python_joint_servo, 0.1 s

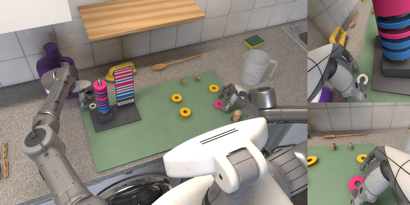R joints 14 90 -52 113 6 -16 128, 563 -430 40, 23 53 -82, 92 -40 0, 34, tips 14 16 125, 16 85 126, 7 47 80, -11 44 71. L joints 70 30 -59 49 105 -64 -38, 782 114 38, -19 -10 -98, -45 89 0, 22, tips 15 -23 122, 17 -77 124, 6 -47 80, -10 -43 71. Torso joints 792. Camera -78 221 1054, 57 -28 -77, -41 -91 3
right.servo_j([0.240, 1.566, -0.916, 1.972, 0.100, -0.273, 2.229])
right.gripper.move(0.034)
right.move_thumb(0.014, 0.016, 0.125)
right.move_index(0.016, 0.085, 0.126)
right.move_middle(0.007, 0.047, 0.080)
right.move_ring(-0.011, 0.044, 0.071)
left.servo_j([1.228, 0.524, -1.023, 0.849, 1.833, -1.114, -0.667])
left.gripper.move(0.022)
left.move_thumb(0.015, -0.023, 0.122)
left.move_index(0.017, -0.077, 0.124)
left.move_middle(0.006, -0.047, 0.080)
left.move_ring(-0.010, -0.043, 0.071)
torso.move(0.792)

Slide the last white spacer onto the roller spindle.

right.servo_j([0.239, 1.564, -0.915, 1.978, 0.097, -0.281, 2.231])
right.gripper.move(0.033)
right.move_thumb(0.014, 0.017, 0.125)
right.move_index(0.017, 0.085, 0.126)
right.move_ring(-0.011, 0.044, 0.072)
left.servo_j([1.229, 0.526, -1.023, 0.852, 1.833, -1.115, -0.666])
left.gripper.move(0.023)
left.move_index(0.017, -0.077, 0.123)
